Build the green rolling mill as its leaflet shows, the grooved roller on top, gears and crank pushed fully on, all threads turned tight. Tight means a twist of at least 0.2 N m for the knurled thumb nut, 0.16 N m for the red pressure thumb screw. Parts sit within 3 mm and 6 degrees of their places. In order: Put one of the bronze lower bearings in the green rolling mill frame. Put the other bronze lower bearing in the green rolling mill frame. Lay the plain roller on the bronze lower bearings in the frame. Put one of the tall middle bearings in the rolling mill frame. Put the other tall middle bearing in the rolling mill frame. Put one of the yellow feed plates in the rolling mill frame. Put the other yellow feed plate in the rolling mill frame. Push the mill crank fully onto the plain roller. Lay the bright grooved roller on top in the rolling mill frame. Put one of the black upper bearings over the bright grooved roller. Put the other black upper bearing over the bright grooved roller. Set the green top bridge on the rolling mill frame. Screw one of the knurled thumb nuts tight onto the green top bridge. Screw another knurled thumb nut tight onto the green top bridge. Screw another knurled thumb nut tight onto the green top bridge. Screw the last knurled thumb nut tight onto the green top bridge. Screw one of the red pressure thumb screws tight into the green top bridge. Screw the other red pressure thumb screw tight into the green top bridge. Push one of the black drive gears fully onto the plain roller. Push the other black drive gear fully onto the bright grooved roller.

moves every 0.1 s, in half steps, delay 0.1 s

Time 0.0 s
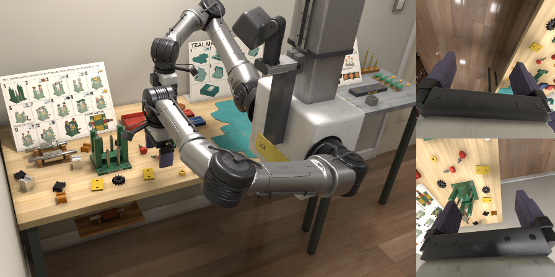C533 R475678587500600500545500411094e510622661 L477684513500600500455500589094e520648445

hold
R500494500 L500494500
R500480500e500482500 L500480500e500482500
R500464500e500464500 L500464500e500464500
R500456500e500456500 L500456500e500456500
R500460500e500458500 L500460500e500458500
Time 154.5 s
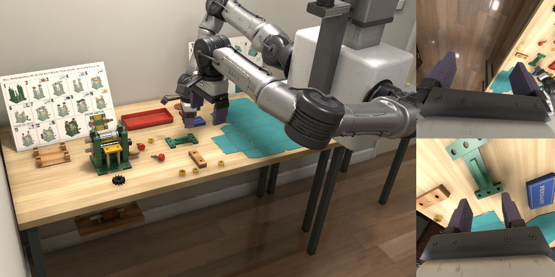C533 R494739650500600500474500597052e522621678 L510646512500600500443500582094e562611450

R485514493500482500500
R494504499
hold
R500498500
R500502500
R500522500
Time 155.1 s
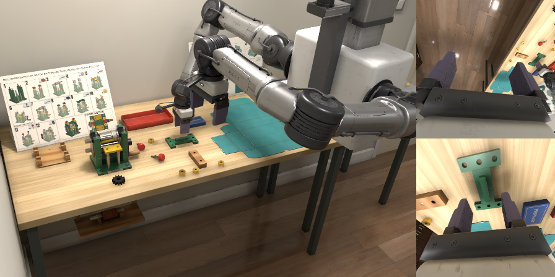C533 R490743648500600500459500591052e520626677 L510646512500600500443500582094e562611450

R502542499
R502556499
R501560502
R503548500
R502532499
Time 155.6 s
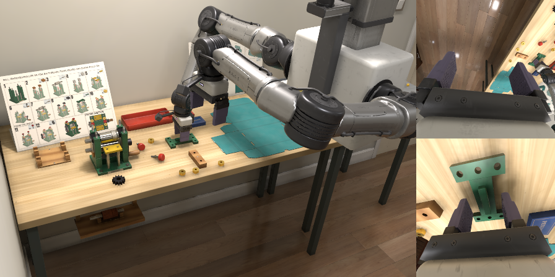C533 R490754648500600500459500591052e516636675 L510646512500600500443500582094e562611450

R499516498
R498504501
hold
R500500500500500500471
R500500500
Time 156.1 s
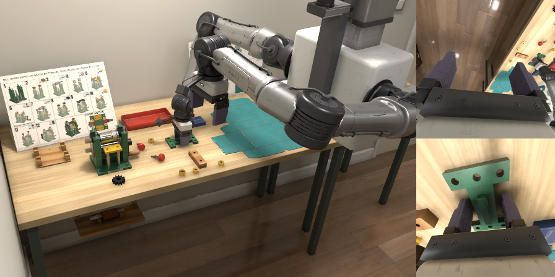C533 R490759648500600500459500591052e515639674 L510646512500600500443500582094e562611450

hold
hold
hold
hold
hold
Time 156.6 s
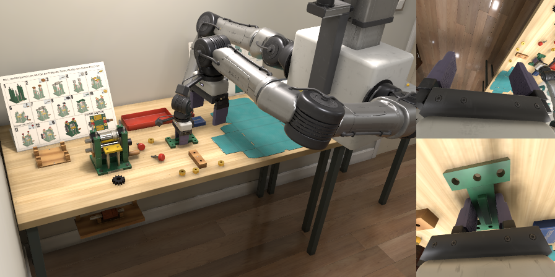C533 R490759648500600500459500591034e515639674 L510646512500600500443500582094e562611450

hold
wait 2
R495482496
R486462491
R464440482
R448424469
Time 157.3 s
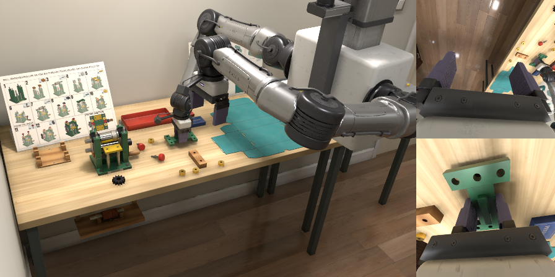C533 R488754646500600501459500591034e516637675 L510646512500600500443500582094e562611450

R435414458498498501500
R427410454
R425410455
R424410454
R425412455500498500500
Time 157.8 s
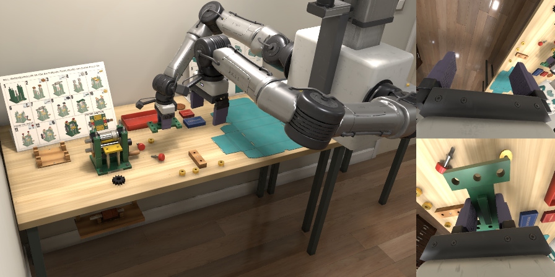C533 R470731635500600500458500591034e517631675 L510646512500600500443500582094e562611450

R424410454
R424412454
R422416451
R414432446500498500500
R408454441e439560440
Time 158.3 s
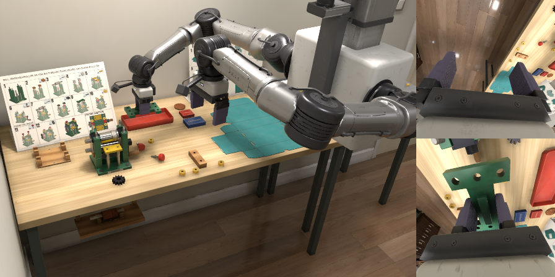C533 R449708622500600500457500590034e512636671 L510646512500600500443500582094e562611450

R401486436e431562422
R402512437
R417528447501498502500
R436532460
R458532476
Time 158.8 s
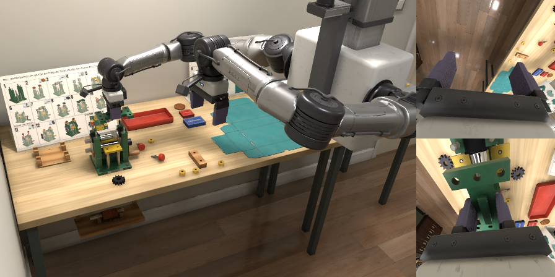C533 R426708606501600500456501590034e495652651 L510646512500600500443500582094e562611450

R479530488
R493518498
hold
R498498501
hold
hold
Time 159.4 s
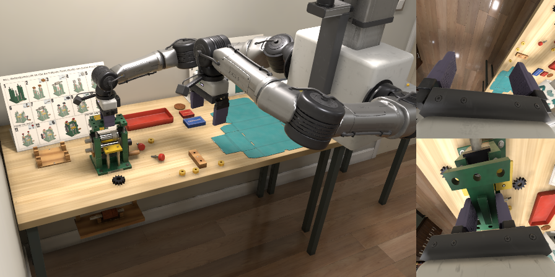C533 R422714604500600500456500590034e492656644 L510646512500600500443500582094e562611450

R498502501
R498506501500498500500
R497508500
R497508500
R500508500
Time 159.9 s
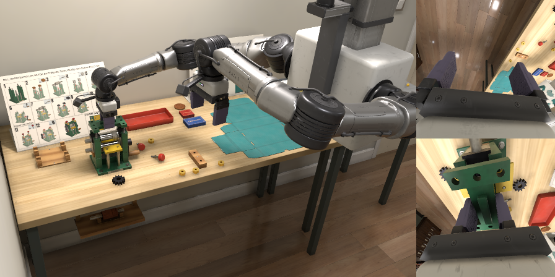C533 R421716603500600500455500589034e492657643 L510646512500600500443500582094e562611450

R500510503
R500514503
R500496500
hold
hold
hold
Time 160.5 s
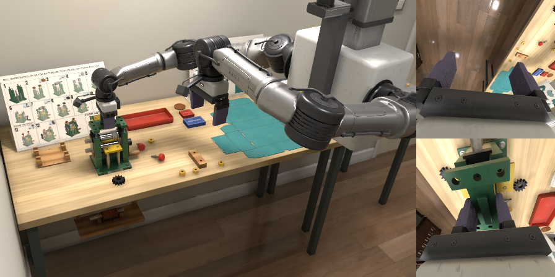C533 R422716603500600500455500589034e492657643 L510647512500600500443500582094e562611450

R498496501
hold
R498492501
R498484501
R498482501501500502500
hold
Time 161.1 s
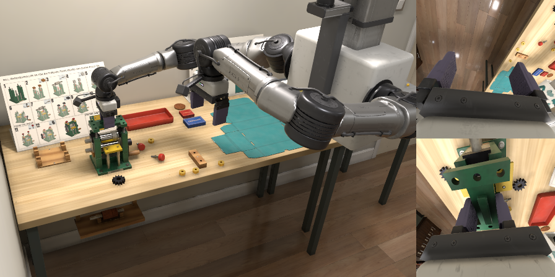C533 R421714604500600500455500589034e492657643 L510646512500600500443500582094e562611450

hold
R499496498
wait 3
R497496500
hold
R498496501
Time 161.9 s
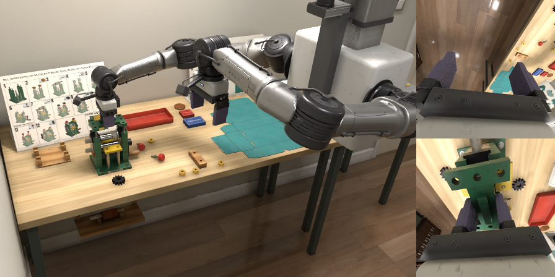C533 R421714603500600501455499589034e492656643 L510646512500600500443500582094e562611450

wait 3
R500500500
R500504500499500498500
R502508499
R500508500
R500508500
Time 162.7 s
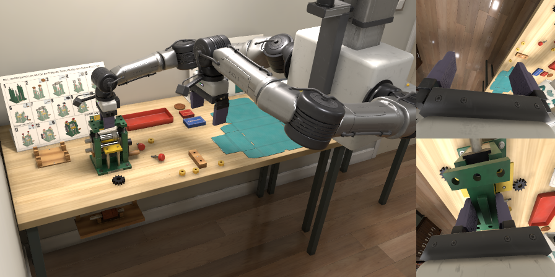C533 R422715603500600500455500589034e492657643 L510646512500600500443500582094e562611450

R498508501
R498508501
R500506500
R500506500
R498506501
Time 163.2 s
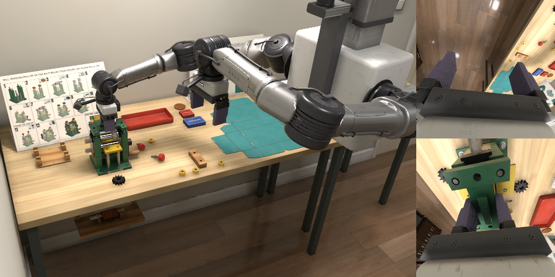C533 R422719603501600500455500589034e492658642 L510646512500600500443500582094e562611450

R498508501
R497508500
R500508500
R500504500
hold
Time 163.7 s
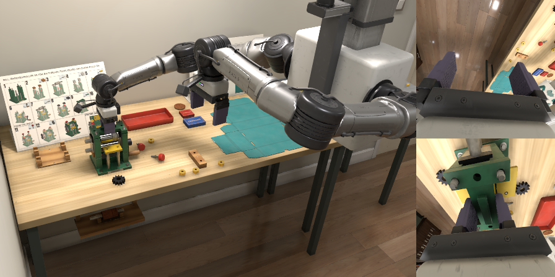C533 R422722603500600500455500589034e492659642 L510646512500600500443500582094e562611450

hold
hold
R498500501500500500510
R498500501500500500507
hold
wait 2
